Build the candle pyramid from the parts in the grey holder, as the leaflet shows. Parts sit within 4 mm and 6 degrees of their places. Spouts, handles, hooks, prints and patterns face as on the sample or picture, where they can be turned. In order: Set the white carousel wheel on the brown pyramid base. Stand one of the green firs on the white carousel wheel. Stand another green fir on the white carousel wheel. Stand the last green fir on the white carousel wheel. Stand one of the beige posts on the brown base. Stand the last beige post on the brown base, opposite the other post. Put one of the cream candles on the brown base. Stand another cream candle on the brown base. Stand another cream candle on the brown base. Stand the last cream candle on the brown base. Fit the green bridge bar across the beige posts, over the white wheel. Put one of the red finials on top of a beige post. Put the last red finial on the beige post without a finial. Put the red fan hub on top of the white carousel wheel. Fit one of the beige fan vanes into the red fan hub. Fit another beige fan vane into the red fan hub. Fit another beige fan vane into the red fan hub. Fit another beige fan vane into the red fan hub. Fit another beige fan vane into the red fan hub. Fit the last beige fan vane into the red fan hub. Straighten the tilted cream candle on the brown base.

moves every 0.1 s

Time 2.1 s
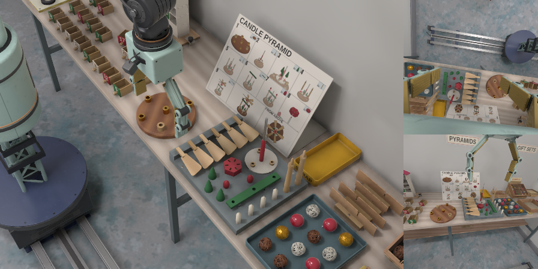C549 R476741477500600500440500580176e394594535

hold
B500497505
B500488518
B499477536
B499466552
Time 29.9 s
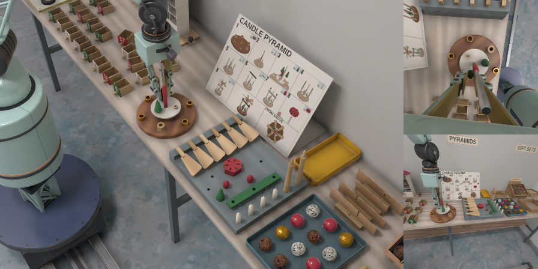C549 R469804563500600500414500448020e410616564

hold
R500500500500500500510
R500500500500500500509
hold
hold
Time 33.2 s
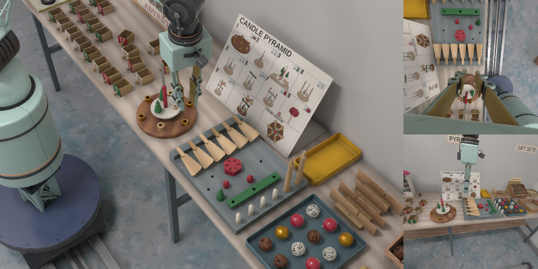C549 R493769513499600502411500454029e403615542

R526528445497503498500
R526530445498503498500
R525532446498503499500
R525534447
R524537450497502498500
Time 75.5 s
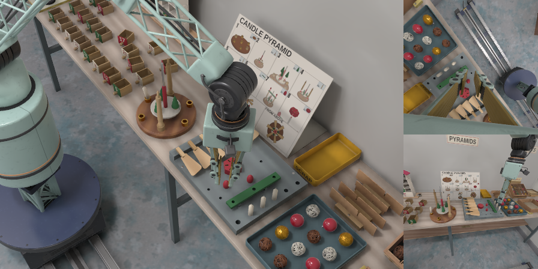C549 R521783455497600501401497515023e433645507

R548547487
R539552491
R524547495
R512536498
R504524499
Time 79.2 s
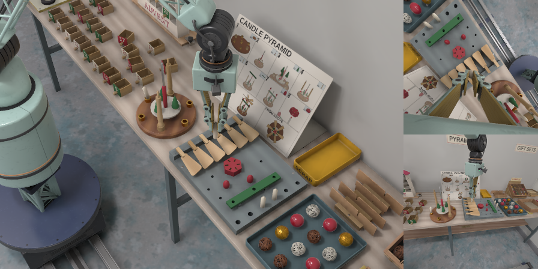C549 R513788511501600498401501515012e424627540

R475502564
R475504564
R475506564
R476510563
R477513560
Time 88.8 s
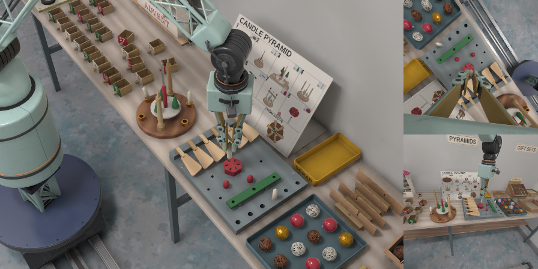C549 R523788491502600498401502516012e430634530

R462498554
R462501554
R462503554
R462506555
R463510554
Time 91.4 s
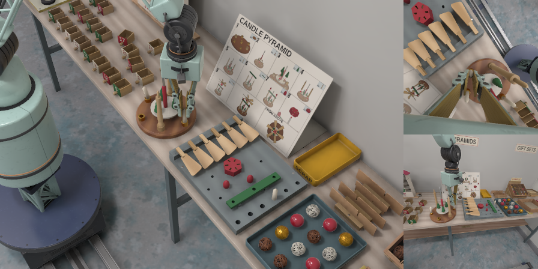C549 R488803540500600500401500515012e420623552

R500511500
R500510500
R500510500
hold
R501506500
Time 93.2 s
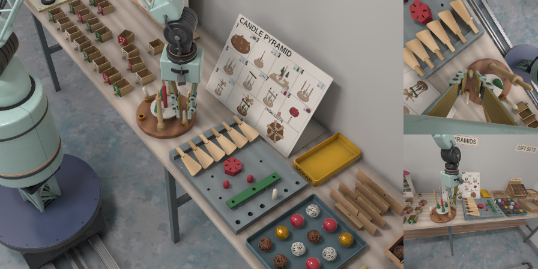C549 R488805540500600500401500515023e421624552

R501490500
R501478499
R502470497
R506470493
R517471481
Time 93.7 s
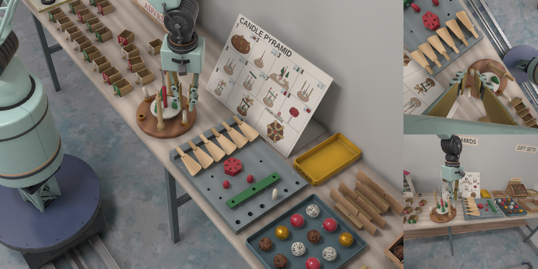C549 R490793538500600500401500515023e414619552

R528473467500499500500
R537479457500498501500
R541484453500497500500
R544490450500497500500
R544493449499497499500
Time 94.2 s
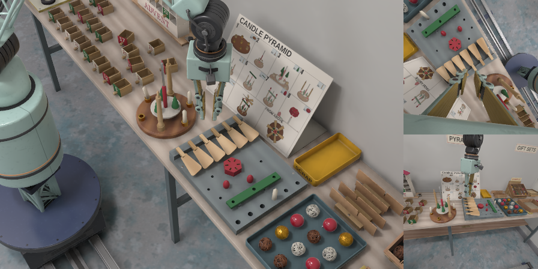C549 R510783516499600501401499511023e420624542

R545496449499497499500
R544498449498497499500
R544502449498497499500
R544506450498497498500
R544510449498497498500
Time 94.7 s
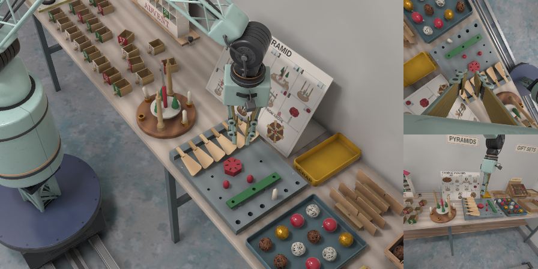C549 R533782490498600501400498506023e436639528

R543514450499497498500
R543521452499497498500
R540529454498497498500
R534539460
R527546469
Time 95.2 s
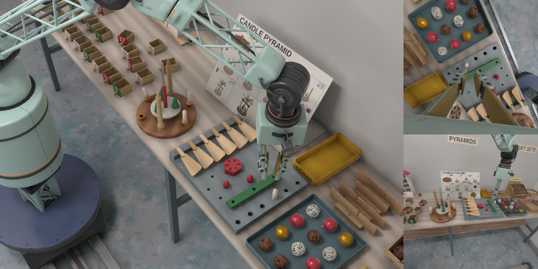C549 R551793469498600502400498502023e454663513

R517543481
R508534491
R502521498
R501515500
R500508501
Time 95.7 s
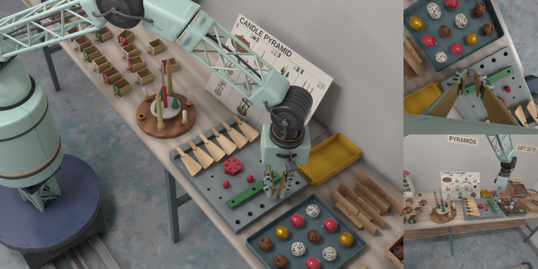C549 R556809464499600500400499502023e460674508

R500503500
hold
hold
R500500500500500500477
hold
hold
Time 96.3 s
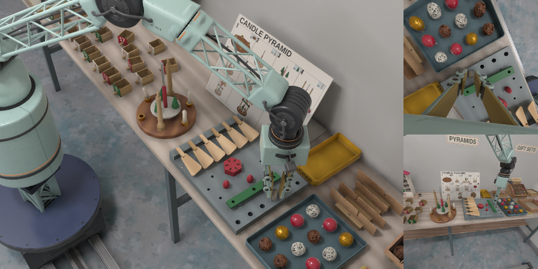C549 R556809464500600500400500502019e460673509

hold
hold
hold
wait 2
R500491500
R499482500
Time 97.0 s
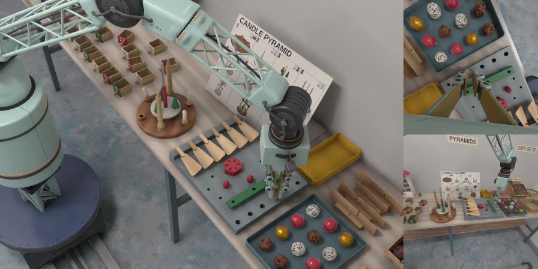C549 R556809464500600500400500502012e459673509

R495475499
R489476498
R471476497
R454478497
R442482497
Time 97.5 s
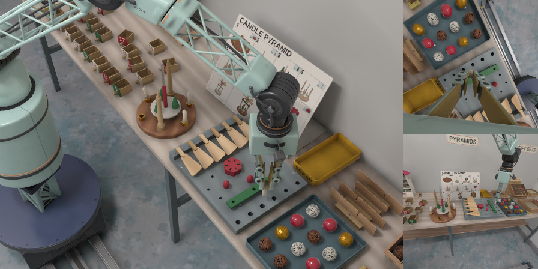C549 R545796463501600499400501502012e449659510

R437485499
R435488503
R435489506
R436491510
R437493515
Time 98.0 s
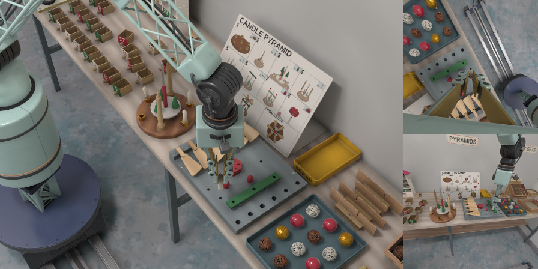C549 R512790465503600499400503502012e426637513

R438494521
R440495526
R443496532
R447498537
R451499543
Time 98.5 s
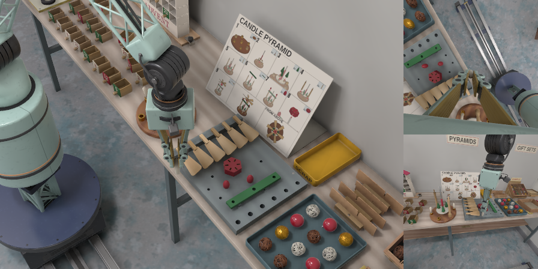C549 R484788477502600499400502502012e407621523

R455500548
R461501553
R466502555
R471503558
R474504561
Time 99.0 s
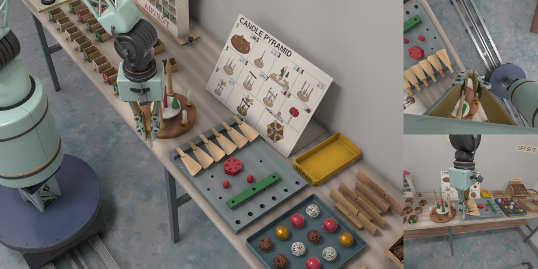C549 R461789505501600498400501502012e394611538

R479506563
R483508563
R487510563
R490513561
R494516549
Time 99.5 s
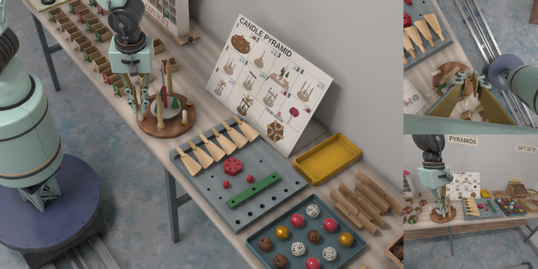C549 R452793537500600497400500502012e391608554

R496517534
R498516517
R500512506
R501508501
R501504500
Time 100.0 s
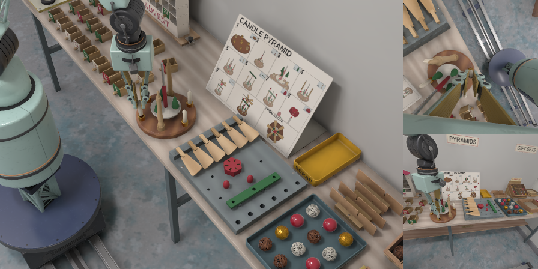C549 R451800546500600500400500502012e397611556

R501502500
hold
hold
hold
R501501501
R501503501
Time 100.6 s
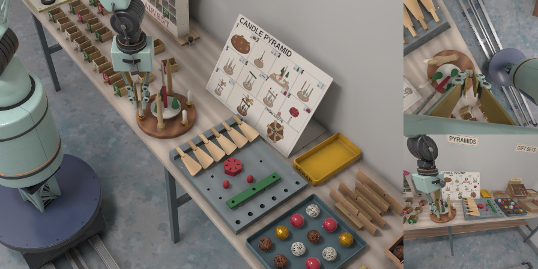C549 R451800547500600500400500502012e398611556

R500504500
R500504500
R500503500
R500505500
R500508500
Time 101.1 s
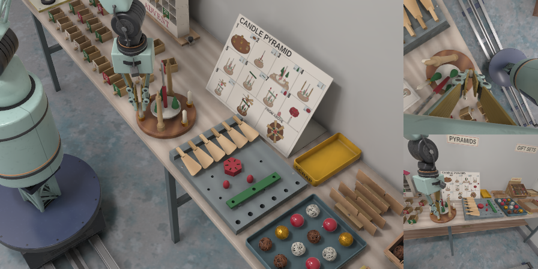C549 R451803547500600500400500502012e400612555

R500510500
R500510500
R501511500
R501511500
R501510500
hold
R501506500
R501501500
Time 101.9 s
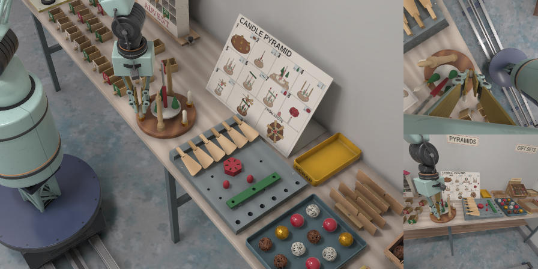C549 R451805547499600500400499502012e403613555

hold
R500500500
hold
hold
R501500500500500500511
hold
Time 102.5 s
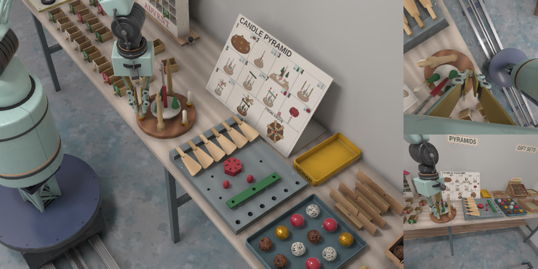C549 R451805547500600500400500502014e403613555

hold
hold
hold
hold
R500488500500500500515
R500474499
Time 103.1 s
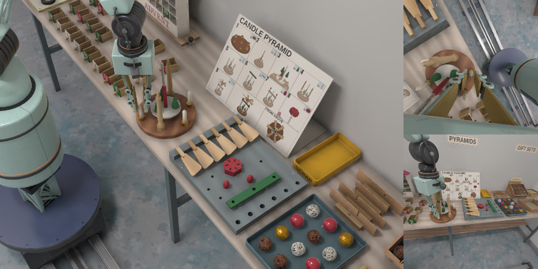C549 R451802547500600500400500502023e401612555

R500457496500501499500
R503447491500502500500
R505440484500506500500
R508442476500509501500
R512448465500512501500
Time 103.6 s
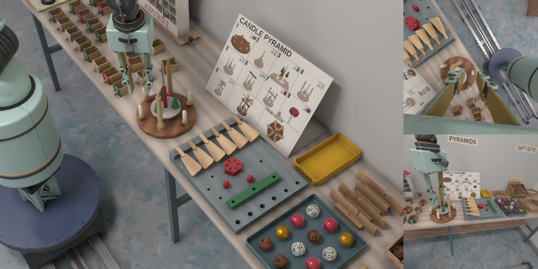C549 R454774539501600500401501511038e376603557

R517456456500514501500
R522468449500515501500
R527478445499515501500
R532490443499515501500
R536498444498515501500
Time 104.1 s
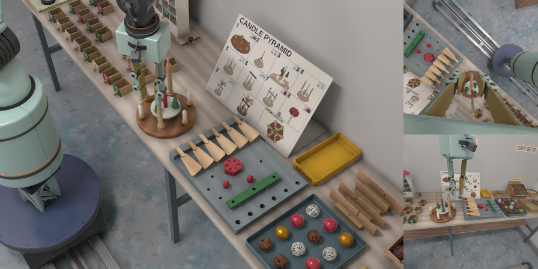C549 R467760512500600502407499537038e378605548

R540508446498515500500
R542514450497515500500
R544519453497515499500
R547523457497514499500
R548526460498514499500
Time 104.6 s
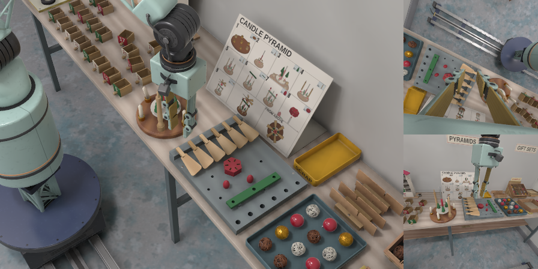C549 R490768488498600502420498560038e401616533

R550529464498515498500
R550532468498515498500
R552534471498515498500
R552537475498513498500
R552538478498512497500
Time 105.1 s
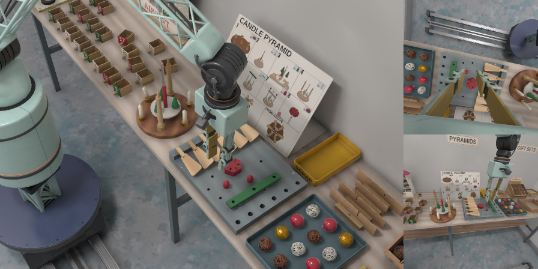C549 R516785473497600502438497578038e427635518

R551540481498509497500
R549542484498505497500
R542541488498502497500
R532538492
R518529496
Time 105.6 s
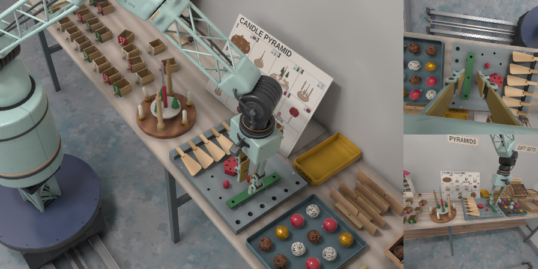C549 R537804467498600501443498582038e447657511

R507519498
R501508499
hold
hold
hold
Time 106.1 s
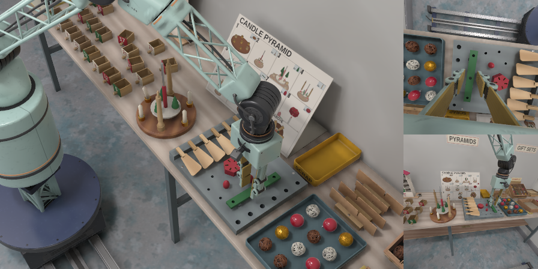C549 R538807467500600500443500582038e449659510

R500507500
R500514500
R500516500
R500511500
R500505500
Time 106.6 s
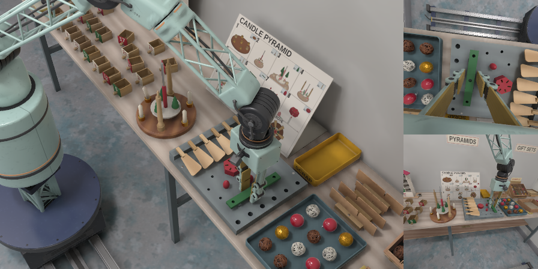C549 R538813467500600500443500582038e450661509

hold
hold
hold
R500500500500500500461
hold
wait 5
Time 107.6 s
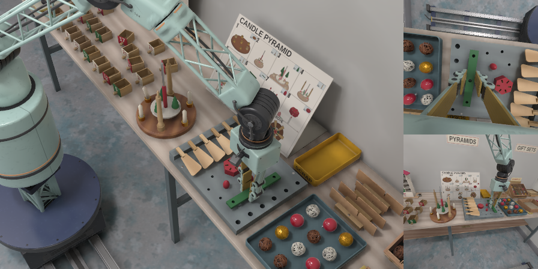C549 R538813467500600500443500582027e450661509

hold
hold
hold
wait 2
R500488501
R499475502
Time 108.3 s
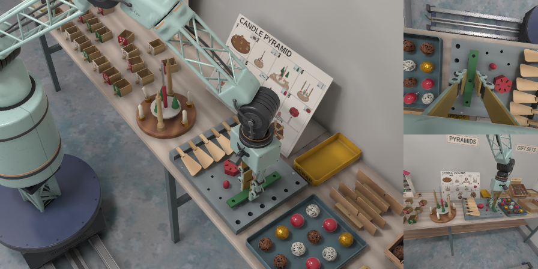C549 R538810467500600500443500582025e450660510

R494457507500499500500
R489449513500496500500
R482444522500492501500
R477447530500489501500
R473453536501487502500
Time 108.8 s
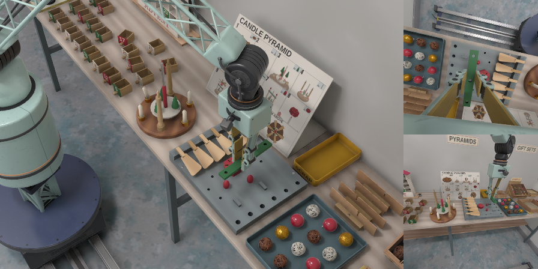C549 R529784477502600499433502574025e436643519

R469457540501485502500
R467463542501485502500
R465466545501485502500
R463469547502485503500
R462472548502484503500
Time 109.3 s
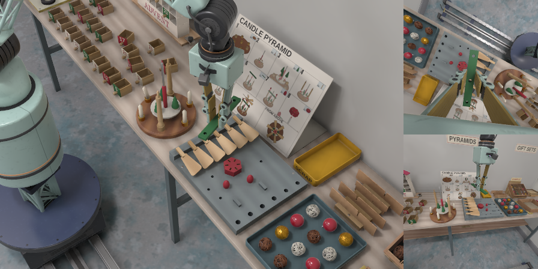C549 R511766500502600499416503554025e416623535

R462475549502484503500
R461478550501485502500
R461482550501485502500
R460484551502485503500
R460487551502485503500
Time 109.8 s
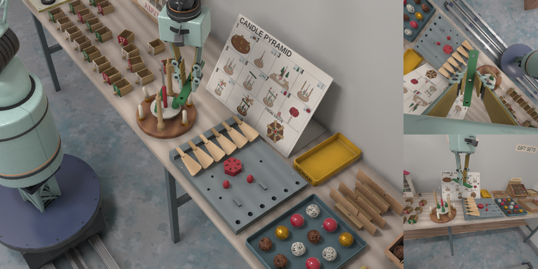C549 R491755525502600498404502529025e394610550

R459490551502487503500
R459495552502491502500
R462501550502495502500
R470509539502497502500
R479515526
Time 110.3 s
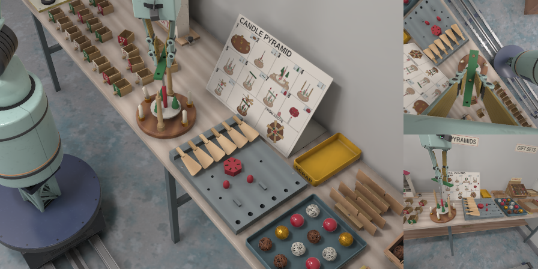C549 R472755548502600497401502517025e375603561

R490516513
R497513505
R500508500
R500504499
hold
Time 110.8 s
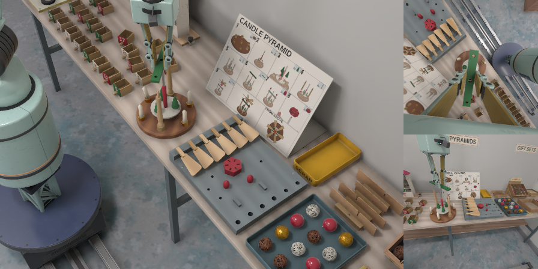C549 R470760550500600500401500517025e377604561

hold
hold
R501501501
R501502501
R500503501
R500503500
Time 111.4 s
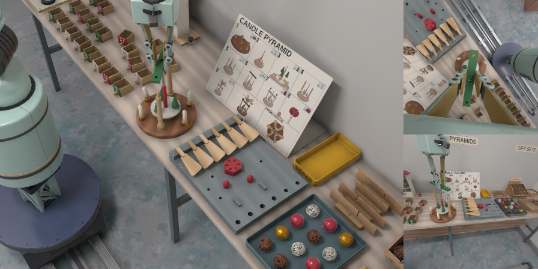C549 R471761551500600500401500517025e378604561

R500503500
R500503500
hold
R500501500
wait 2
R500505500
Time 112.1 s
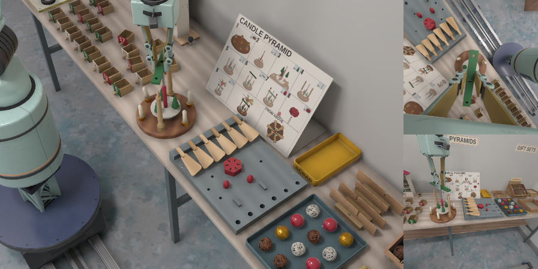C549 R471762551500600500401500517025e379604561

R500511500
R500516500
R499517500
R500516500
R500514500
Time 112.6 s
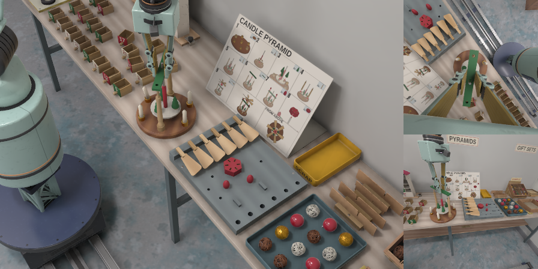C549 R471770551500600500401500517025e384606560

R500511500
R500509500
R500509500
R500510500
R500511500
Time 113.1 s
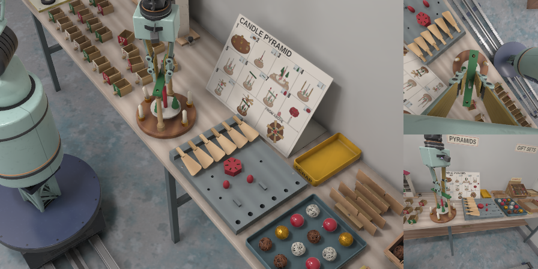C549 R471774551500600500401500517025e387607560

R500513500
R500513500501500500500
R500511500
R500512499
R499513500
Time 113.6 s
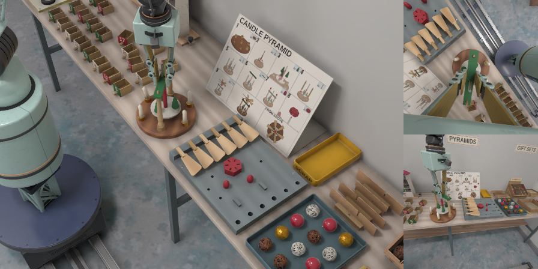C549 R471779551501600502401500517025e390608559

R499512500
R499507500
R500504500
R500500500
R500499500
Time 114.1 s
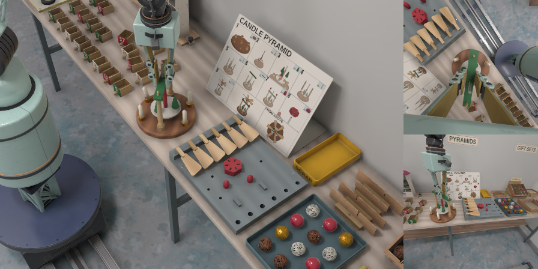C549 R471779550500600501401500517024e391608559

hold
hold
hold
R500499500499500500510
hold
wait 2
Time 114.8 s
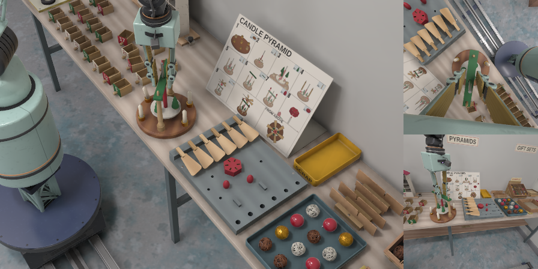C549 R471779550500600501401500517035e391608559

hold
hold
R500487499500500500497
R502474496
R509464484
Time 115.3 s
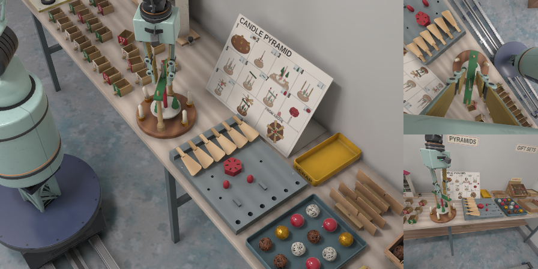C549 R471774550501600500401501517033e387607560

R520465471
R529474456
R535486447
R538500442
R537508442
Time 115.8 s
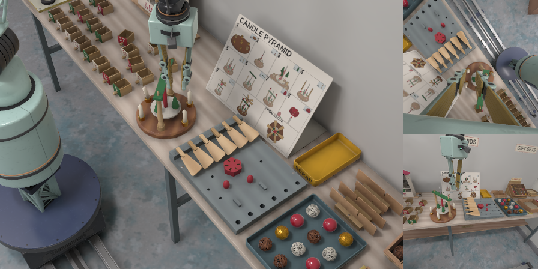C549 R486763528500600502401499517032e393609551

R537515442498499500500
R537520443
R536525444
R534529446
R533534448
